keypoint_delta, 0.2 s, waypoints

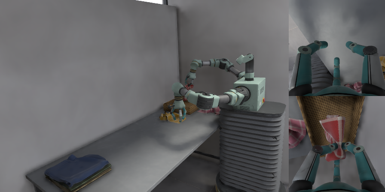R 428 447 2165, -27 94 21, -32 -30 90, 33, tips 0 -4 144, 9 12 146, -47 27 147. L 219 562 1498, 0 100 0, -89 0 46, 55, tips 0 35 147, 31 -18 146, -31 -18 146. Base. Camera 1492, -2 24 97, 100 8 0

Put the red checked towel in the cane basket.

R491504528482492524492496497t500507496i490488493m500500500 L500500500504500498496500502t500500500i500500500m500500500 B500500500
